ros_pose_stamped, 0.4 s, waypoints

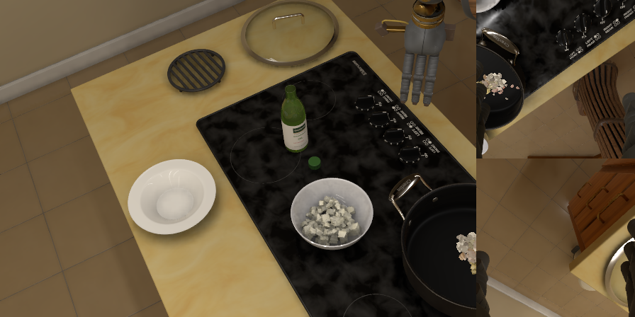R 699 -237 1114, 0 0 -100, 0 100 0, 126, tips 0 -75 145, 23 74 147, 0 74 147, -23 74 147. L 458 485 1271, 1 -4 -100, 4 -100 4, 126, tips 0 76 145, 23 -74 147, 0 -74 147, -23 -74 147. Camera 374 1455 2244, 31 -54 -79, -93 -33 -14
right_pose: {position: {x: 0.6991, y: -0.2370, z: 1.1138}, orientation: {x: 0.000, y: -1.000, z: 0.000, w: 0.000}}
right_gripper: {position: 0.1261}
right_thumb: {thumb_x: 0.0000, thumb_y: -0.0753, thumb_z: 0.1451}
right_index: {index_x: 0.0230, index_y: 0.0736, index_z: 0.1467}
right_middle: {middle_x: 0.0000, middle_y: 0.0736, middle_z: 0.1468}
right_ring: {ring_x: -0.0230, ring_y: 0.0736, ring_z: 0.1468}
left_pose: {position: {x: 0.4584, y: 0.4848, z: 1.2707}, orientation: {x: 1.000, y: 0.022, z: 0.005, w: 0.021}}
left_gripper: {position: 0.1261}
left_thumb: {thumb_x: 0.0000, thumb_y: 0.0758, thumb_z: 0.1449}
left_index: {index_x: 0.0230, index_y: -0.0741, index_z: 0.1465}
left_middle: {middle_x: 0.0000, middle_y: -0.0741, middle_z: 0.1465}
left_ring: {ring_x: -0.0230, ring_y: -0.0741, ring_z: 0.1465}

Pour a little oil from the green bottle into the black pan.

right_pose: {position: {x: 0.6987, y: -0.2365, z: 1.1144}, orientation: {x: 0.000, y: -1.000, z: 0.000, w: 0.000}}
left_pose: {position: {x: 0.4888, y: 0.4647, z: 1.2547}, orientation: {x: 0.969, y: 0.174, z: 0.026, w: 0.176}}
